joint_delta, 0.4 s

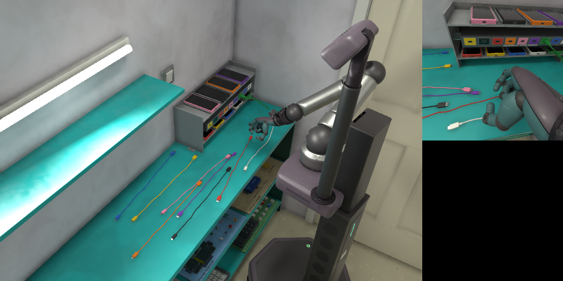R joints 92 61 65 138 30 -15 -59, 410 -49 918, 14 50 -85, 97 -26 1, 14, tips 17 26 106, 17 68 107, 7 43 74, -10 40 66, -22 39 59. Torso joints 716. Base. Camera -466 1209 2165, 52 -57 -64, -73 -68 1

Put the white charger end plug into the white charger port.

R528483567518567340599501t500500500i500500500m500500500r500500500l500500500 B500500500
